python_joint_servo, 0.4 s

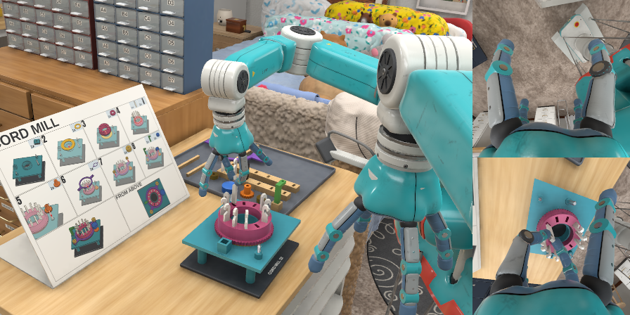R joints 83 71 -69 110 -78 98 119, 418 -296 899, -14 -8 -99, -48 88 -1, 7, tips 0 -10 123, 84 0 118, 0 10 123, -75 0 122. L joints 107 62 -58 126 -57 98 2, 304 160 1045, 0 0 -100, 0 -100 0, 126, tips 0 73 123, 73 0 123, 0 -73 123, -73 0 123. Torso joints 338. Base. Camera 520 581 1380, -10 -89 -44, -99 9 5
right.servo_j([1.450, 1.234, -1.205, 1.921, -1.368, 1.702, 2.081])
right.gripper.move(0.007)
right.move_thumb(0.000, -0.010, 0.123)
right.move_index(0.084, 0.000, 0.118)
right.move_middle(0.000, 0.010, 0.123)
right.move_ring(-0.075, 0.000, 0.122)
left.servo_j([1.864, 1.081, -1.020, 2.193, -0.993, 1.718, 0.042])
left.gripper.move(0.126)
left.move_thumb(0.000, 0.073, 0.123)
left.move_index(0.073, 0.000, 0.123)
left.move_middle(0.000, -0.073, 0.123)
left.move_ring(-0.073, 0.000, 0.123)
torso.move(0.338)
base.move(0.000, 0.000, 0.000)

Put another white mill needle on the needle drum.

right.servo_j([1.448, 1.230, -1.208, 1.916, -1.370, 1.702, 2.092])
right.gripper.move(0.000)
right.move_thumb(0.000, 0.001, 0.117)
right.move_middle(0.000, -0.007, 0.114)
